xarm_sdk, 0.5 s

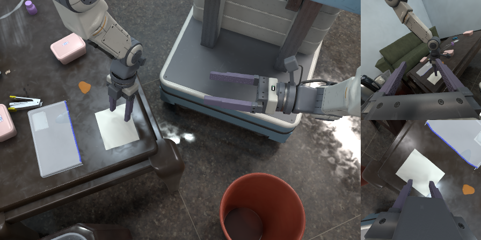R 601 -270 447, 30 -8 -95, -26 -97 0, 45. L 567 -18 709, 18 -98 -7, -91 -14 -40, 80. Camera 939 49 1380, -37 -14 -92, -37 93 1
right.set_servo_cartesian([600.7, -270.1, 447.2, 180.0, -17.9, -15.0])
right.set_gripper_position(478)
left.set_servo_cartesian([567.0, -17.8, 709.3, -100.0, -66.3, -160.4])
left.set_gripper_position(850)

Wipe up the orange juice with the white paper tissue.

right.set_servo_cartesian([621.4, -273.8, 429.1, 179.9, -18.0, -15.0])
left.set_servo_cartesian([567.0, -17.9, 709.1, -99.9, -66.3, -160.4])
